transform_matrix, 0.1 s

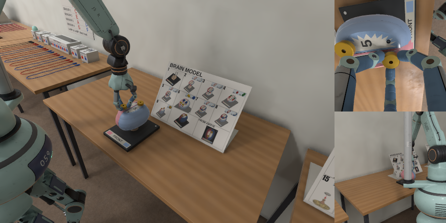R 363 182 158, 0 -1 -100, -100 -7 0, 24, tips 0 -19 146, 18 11 146, -18 10 146. Base. Camera 434 -489 598, 14 80 -58, 99 -15 4
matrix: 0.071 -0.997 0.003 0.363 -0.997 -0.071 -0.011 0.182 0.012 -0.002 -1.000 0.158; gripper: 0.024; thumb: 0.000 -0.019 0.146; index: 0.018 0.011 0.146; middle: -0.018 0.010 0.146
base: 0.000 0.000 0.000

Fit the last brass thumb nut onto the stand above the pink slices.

matrix: -0.120 -0.993 0.001 0.363 -0.993 0.120 -0.012 0.182 0.012 -0.002 -1.000 0.158; gripper: 0.010; thumb: 0.000 -0.006 0.140; index: 0.002 -0.001 0.137; middle: -0.003 0.002 0.138
